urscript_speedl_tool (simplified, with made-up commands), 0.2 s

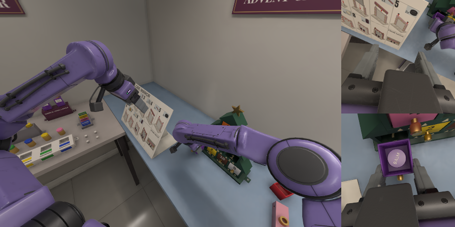R 129 552 404, 37 88 29, 61 0 -79, 53. L -129 268 387, 28 88 37, 80 0 -60, 72. Base. Camera 1467, 0 62 78, 100 0 0

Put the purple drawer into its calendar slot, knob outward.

right: speedl(in_tool([0.011, -0.002, 0.012, 0.00, 0.00, 0.00]), a=5)
right: rq_move(118)
left: speedl(in_tool([0.000, 0.000, 0.000, 0.00, 0.00, 0.00]), a=5)
left: rq_move(59)
set_base([0.000, 0.000, 0.00])
